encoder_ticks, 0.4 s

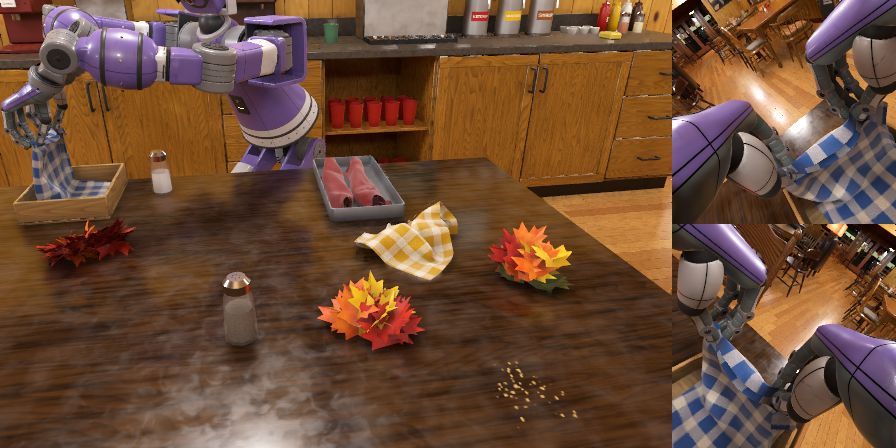R joints 138 27 -96 104 61 -94 105, 587 -67 928, 9 3 -100, 88 -47 6, 0, tips 16 42 122, 21 56 125, 4 57 124, -12 53 121. L joints 125 22 -79 62 102 -63 -19, 663 10 928, -3 -9 -100, -53 84 -6, 1, tips 16 -42 123, 21 -57 125, 4 -59 125, -13 -53 121. Torso joints 292. Base. Camera 1190 1158 1258, -74 -51 -44, -57 82 0
3622,2356,954,3229,2747,979,3244,0,16,42,122,21,56,125,4,57,124,-12,53,121,3474,2297,1151,2755,3203,1330,1830,1,16,-42,123,21,-57,125,4,-59,125,-13,-53,121,292,0,0,2048

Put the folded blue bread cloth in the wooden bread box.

3615,2361,949,3225,2738,989,3239,0,17,57,116,20,45,121,4,53,122,-12,53,121,3468,2284,1151,2738,3200,1336,1823,0,18,-58,116,20,-45,121,5,-55,123,-13,-53,121,292,0,0,2048
